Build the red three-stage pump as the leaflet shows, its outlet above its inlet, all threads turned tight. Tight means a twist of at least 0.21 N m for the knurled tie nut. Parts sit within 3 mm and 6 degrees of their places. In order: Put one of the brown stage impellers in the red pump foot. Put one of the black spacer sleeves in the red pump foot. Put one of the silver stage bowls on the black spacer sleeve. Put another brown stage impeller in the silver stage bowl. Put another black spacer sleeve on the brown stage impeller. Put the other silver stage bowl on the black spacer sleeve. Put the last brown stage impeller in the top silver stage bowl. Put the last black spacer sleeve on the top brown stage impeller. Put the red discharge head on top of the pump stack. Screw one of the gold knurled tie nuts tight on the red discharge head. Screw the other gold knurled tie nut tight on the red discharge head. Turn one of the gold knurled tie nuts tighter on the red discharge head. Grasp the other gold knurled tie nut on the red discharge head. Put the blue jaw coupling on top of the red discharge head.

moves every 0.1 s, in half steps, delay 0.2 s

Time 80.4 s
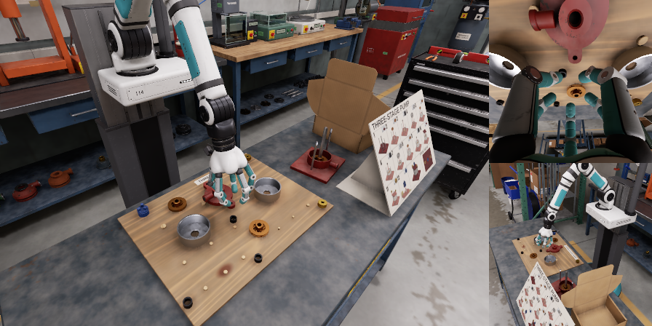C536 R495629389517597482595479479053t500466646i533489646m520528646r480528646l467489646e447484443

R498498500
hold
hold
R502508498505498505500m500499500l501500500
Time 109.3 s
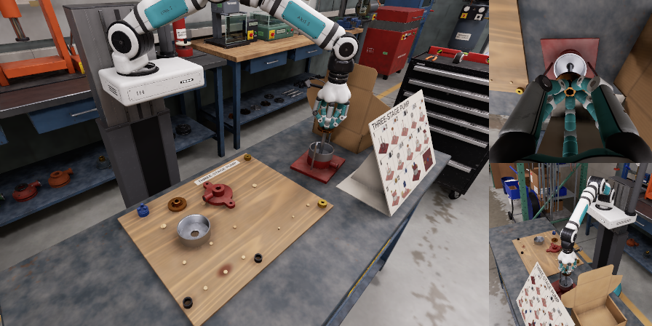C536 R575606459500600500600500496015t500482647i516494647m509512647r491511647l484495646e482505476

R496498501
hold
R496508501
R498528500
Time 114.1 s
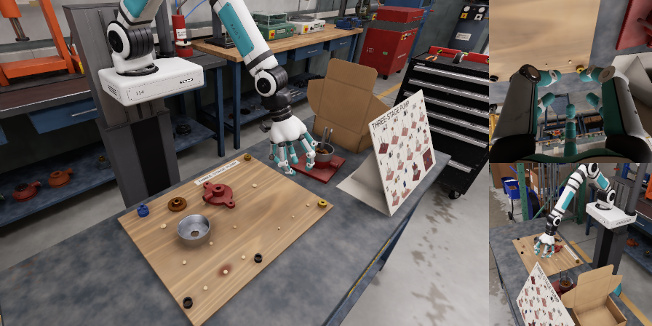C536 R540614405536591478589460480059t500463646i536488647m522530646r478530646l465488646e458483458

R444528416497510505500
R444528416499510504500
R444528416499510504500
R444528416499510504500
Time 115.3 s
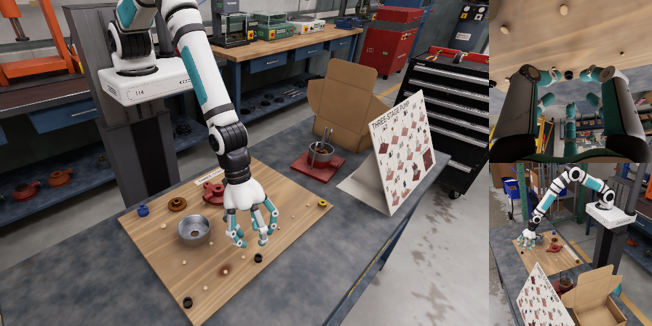C536 R509632357525592469587464465059t500463646i536488647m522530646r478530646l465488646e451499431

hold
hold
hold
R500498500
R502502498505502503500t500503500i496501500m498497500r502498500l503501500
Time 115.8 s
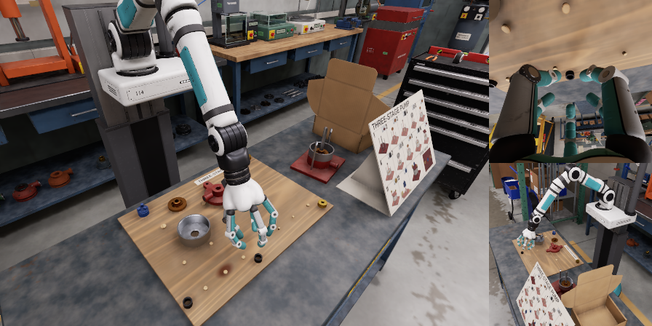C536 R509632357525592468587464465059t500463646i536488647m522530646r478530646l465488646e451499431

R505508493512502508500t500504500i495502500m497496500r502497500l504502500
R508516488517502512500t500504500i495502500l504502500
R509520484522502515500t500504500i495502500m497496500r502497500l504502500
R512522483525502519500t500504500i495502500m497496500r502497500l504501500
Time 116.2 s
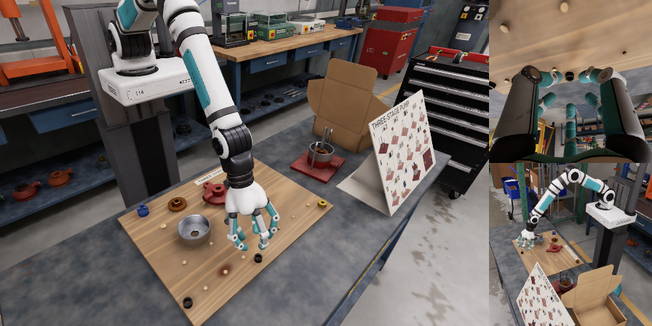C536 R510633356521594474588470462053t500466646i532490647m520527646r479529646l467489646e452501430

R512524481525504521500t500504500i495501500m497496500r502497500l504501500
R511528485522504517500t500504500i495501500m497496500r502497500l504501500
R506530490518502514500t500504500i495501500m497496500r502497500l504501500
R501528496512500509500t500504500i495502500m497496500r502497500l504501500
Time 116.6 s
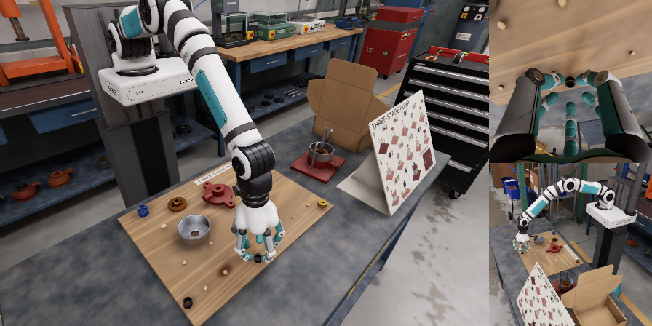C536 R513639352506599492589491456043t500471646i526491647m517523647r482525646l472491646e456517425

R500524500t500504500i495502500m497496500r502497500l504501500
R498512500t500504500i495502500m497496500r502497500l504502500
R498502500500500500500t500504500i494502499m497496500r502497500l504502500
Rt500504500i494502499m497496500r502497500l505502500
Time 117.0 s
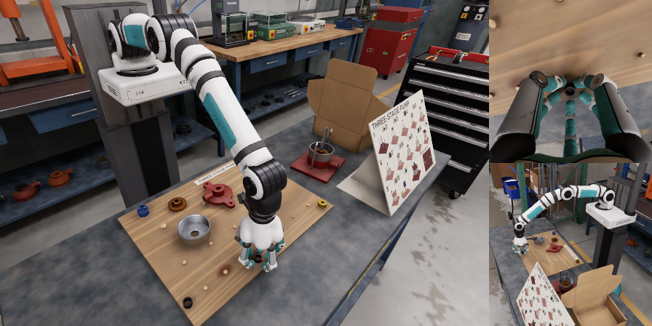C536 R513645351500600500590500455033t500476646i521493647m513518647r484522646l476492647e458531422

Rt500504500i495502500m497496500r502497500l505501500
Rt500504500i496501500m497496500r502497500l505501500
Rt500504500i495501500m497495500r502497500l505501500
Rt500504500i500500499m496495499r503497500l500500499
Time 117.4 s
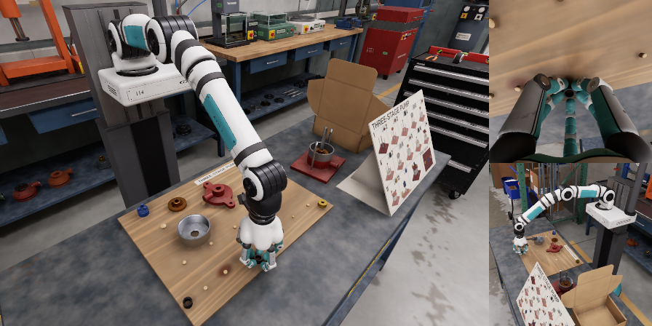C536 R513645351500600500590500455024t500481646i515495647m510514647r486519646l481494647e458532421

Rt500501500i500500499m499499499r503496500l500500499
Rt500499500
Rr503496500
Rt500506497i494502497m495493496r503496497l507502497
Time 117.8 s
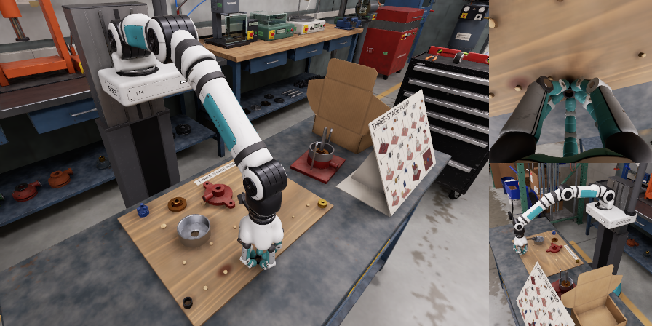C536 R513645351500600500590500455018t500483647i515495647m509512647r489515647l481494647e458532421

Rt500511494i487504493m491487492r506491493l513504493
R498494500t500511495i487504493r506491493l513505493
R498474502
R502452510498500498500i489503494l513504493
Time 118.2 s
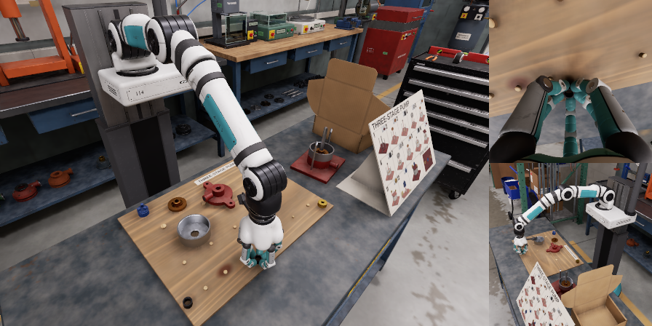C536 R513645351500600500590500455015t500484646i513496646m508511646r490514646l482494646e458532421

R515438531492498494500r506490494
R527436555487494489500i489503493m491488492l514504492
R535442574482490484500t500510494i488503493r507490493l514505492
R540452585479490480500t500511494r507489493
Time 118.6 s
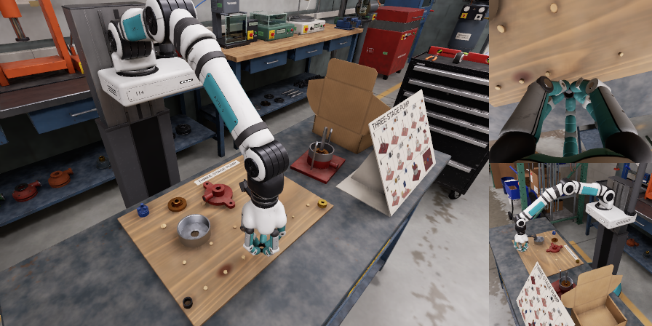C536 R516635356504600496590495457015t500484647i513496646m508511646r490514646l482494646e458522424

R543460589479490478500l515505492
R543466591480490476500i487504492m490487491
R543470591484490477500
R545472590490488482500
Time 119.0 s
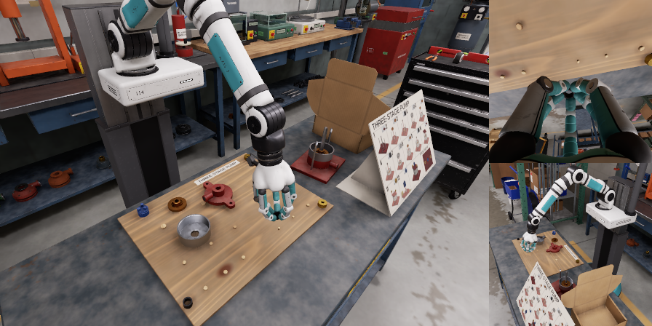C536 R526625374520596480591474466015t500484646i512496646m508511647r490514646l482494646e458499437

R547472588493488487500t500511494r508488492
R547472588498488490500l516506491
R545472588501488494500t500512494i486503492
R545472588503490497500m490486490
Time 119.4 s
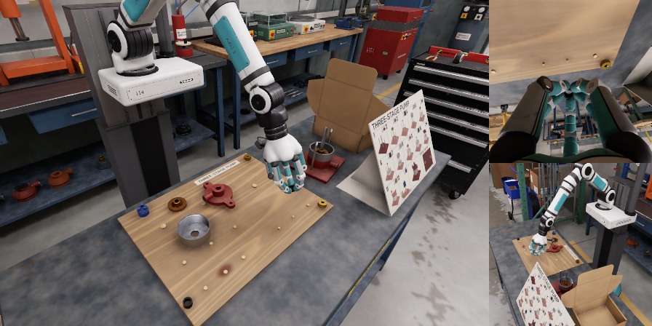C536 R538619394533591475589461477015t500484646i512496646m508511647r490514646l482494646e459489450

R547472590503490497500
R549470589503488495500
R547470588504488499500
R547470588508488506500
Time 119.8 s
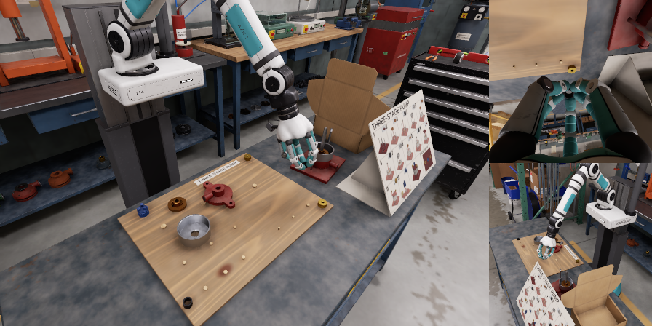C536 R549613414538590479589458483015t500484647i512496646m508511647r490514646l482494646e461485459

R549470587509488514500t500512493i486504491m489486490r508487491l517506490
R549470587511488522500t500513492i485504490m488485489r509486490l518506489
R548470585513490528500
R548472585513490530500i485504491r509486491
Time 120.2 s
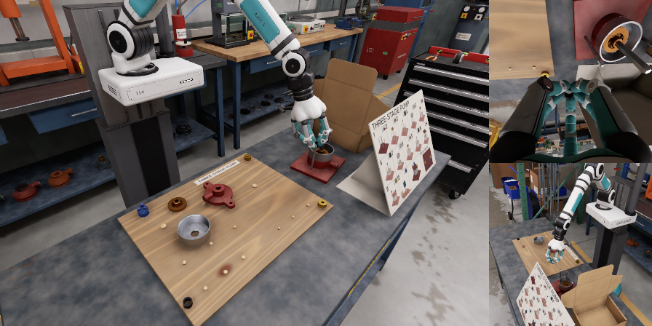C536 R560607433533594487594466489015t500484646i512496645m508511647r490514646l482494646e464484468

R545476582511490530500
R542482576509490529500
R532494558505492523500
R519504537504496516500
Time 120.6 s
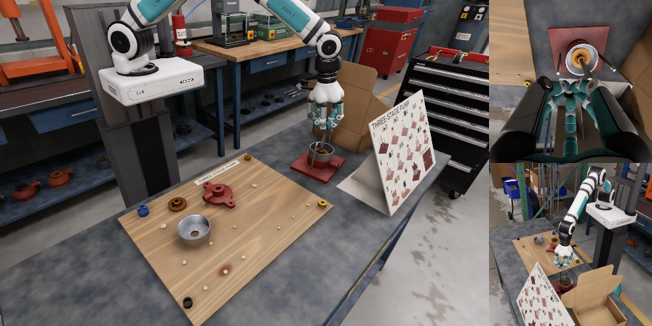C536 R571602452511599497599489495014t500485646i512496645m508511647r490514646l482494646e473492474

R506504517502498508500
hold
hold
hold
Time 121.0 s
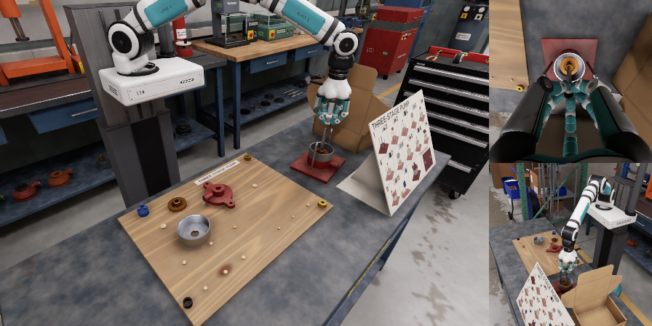C536 R575602459500600500600500498014t500485646i512496645m508511647r490514646l482494646e481503477

hold
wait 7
R494506501t500513493r508485490
R492516502
R494518501502500502500
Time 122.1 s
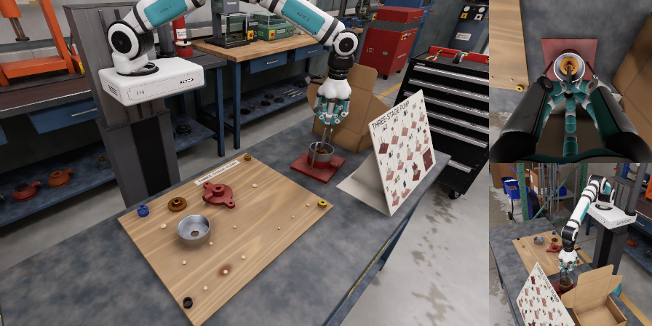C536 R575602459500600500600500498014t500485646i512496645m508511647r490514646l482494646e481503477

R496516501
R498516498500500500500
R496520501
R496538501
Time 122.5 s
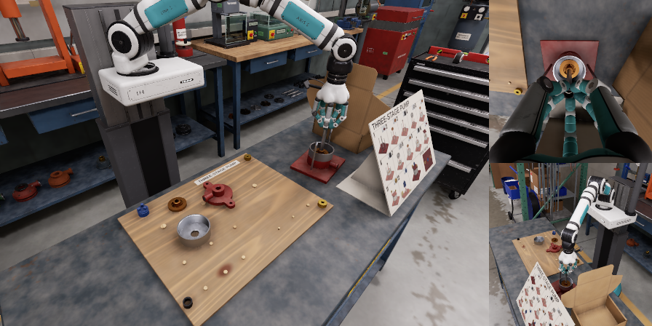C536 R574607460499600501600501498014t500484646i512496645m508511647r490514646l482494646e482504476

R496554501
R496562501
R496560501
R496550501
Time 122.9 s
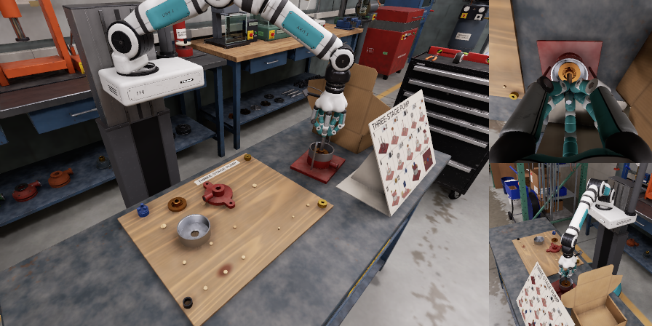C536 R575615460499600500600501498014t500485646i512496645m508511647r490514646l482494646e484508476

R496538501
R496526501
R496516501
R496506501i486504491m489486489r509486490l518508489
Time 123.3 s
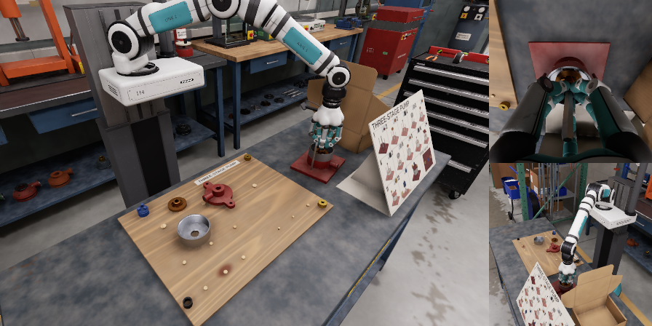C536 R575627460499600500600501498014t500485646i512496645m507511647r490514646l482494646e486515475

R496500499
hold
hold
R496498501500502500500t500510495i489503494m491489492r507488493l514505493
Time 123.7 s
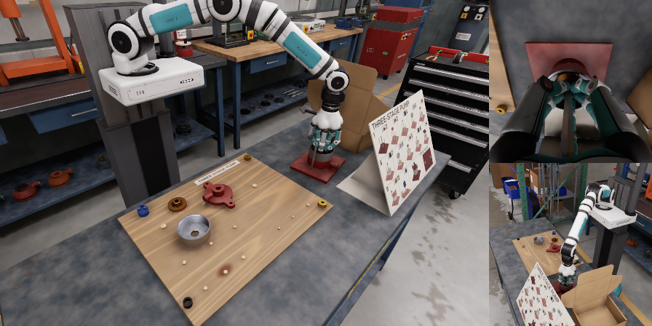C536 R574629460500600500600500498015t500485646i512496645m508511647r490514646l482494646e487516475

Rt500503498i496501498m497496498r502496498l505502498
Rt500499500i501500500m501500500r499500500l499500500
hold
Rt500499500m500500499r500500499
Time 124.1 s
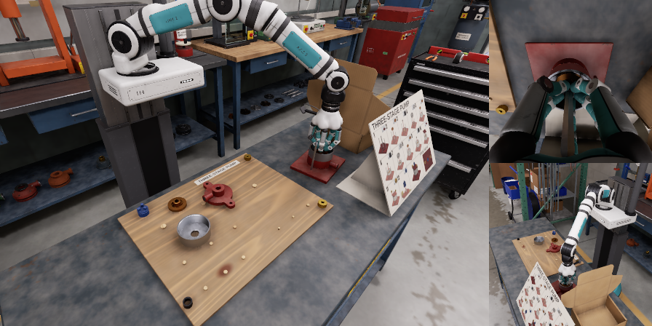C536 R574629460500600500600500497017t500484646i513496646m508512647r489515646l481494647e487516475

Ri501499499m500501499r500500499l500500499
Rt500497500i503499500m501502500r499502500l498499500
Rt500494500i509497500m505507500r496506500l494497500
Rt500494500i508497501m506508500r495507500l494497500
Rm504505500r497504501l497499500
R498484500t500498500i503499501l499500500
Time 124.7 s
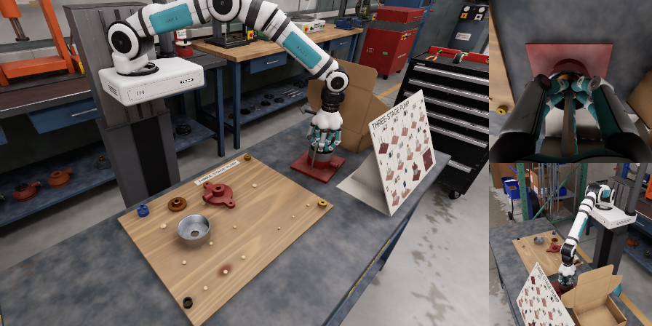C536 R574630460499600500600501497024t500480646i517495645m510515647r487518646l478493647e487516475

R498462500t500495500i505498501m503503500r498503501l497499500
R498438500t500492500i508497501m504506500r496505500l493498500
R498422498t500490500i510497500m506508500r494508500l490497500
R496414499t500490500i511496500m507509500r493509500l489496500
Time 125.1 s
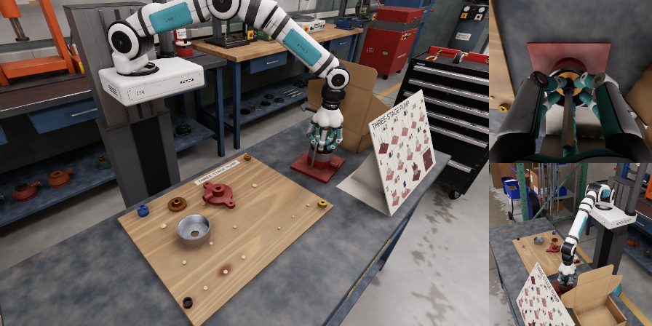C536 R574626460500600500600500497036t500475646i523493646m515520647r484523647l474492646e486514476

R496412501t500489500i511496500m507509500r493509500l489496500
R483420489499500494500t500489500i511496500m507510500r493509500l489496500
R456436467497500486500t500489500i511497500m507510500r493509500l489497500
R433458450495502479500t500489500i511497500m507510500r493509500l489497500
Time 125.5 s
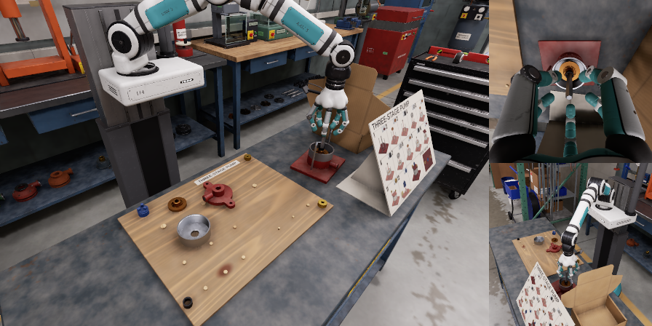C536 R574608460500600500600500497061t500462647i535488647m522530647r477532647l462488646e482505476

R421482442492502473500t500489500i511496500m507509500r493510500l489497500
R418502439489500472500t500489500i511496500m507509500r493510500l489496500
R416512439489500472500t500489500i512496500m507509500r493510500l489496500
R416516437488500474500t500489500i512496500m507510500r493509500l489496500
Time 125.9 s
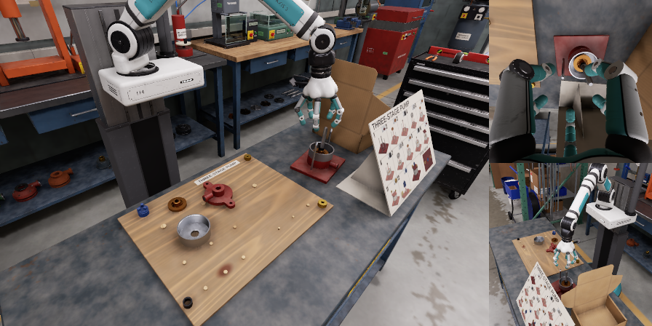C536 R562599450515599496599484497089t500448647i548484647m530542647r468543647l449484647e467485474

R416518437485502479500t500490500i511497500m506509500r494508500l490497500
R416520437487502487500l494498500
R418520437491502498500r499502500l498499500
R420518436495502505500
